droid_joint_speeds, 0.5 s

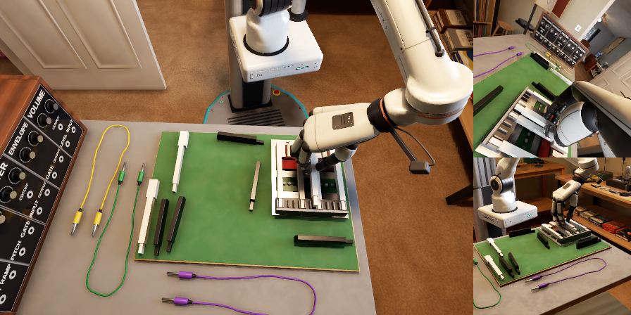R joints -11 31 83 -68 107 92, 630 -29 944, -3 -3 -100, -30 -95 4, 7, tips 21 51 177, 34 79 179, 9 80 178, -14 60 80, -31 59 72. Torso joints 455. Camera 894 -259 1545, -47 7 -88, 20 98 -3

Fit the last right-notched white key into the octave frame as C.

[0.01, 0.03, -0.01, 0.02, -0.01, -0.03, 1.00, 0.000, 0.000, 0.000, 0.000, 0.000, 0.000, 0.000, 0.000, 0.000, 0.000, 0.000, 0.000, 0.000, 0.000, 0.000, 0.000]
